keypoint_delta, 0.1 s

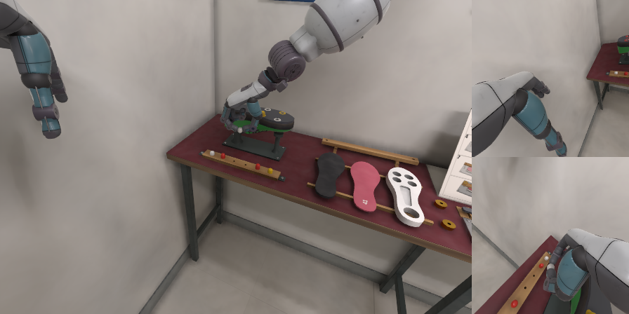R 28 363 666, 1 100 0, -98 1 22, 3, tips 24 41 133, 27 72 135, 9 55 79. L -293 162 351, 0 100 0, 51 0 -86, 119, tips 21 13 152, 30 -130 154, 6 -130 154. Base. Camera 497, 2 58 82, 100 -4 0

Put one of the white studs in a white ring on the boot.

R501494502498500501507500497t501505498i501494498m500500500 L500499500 B500500500
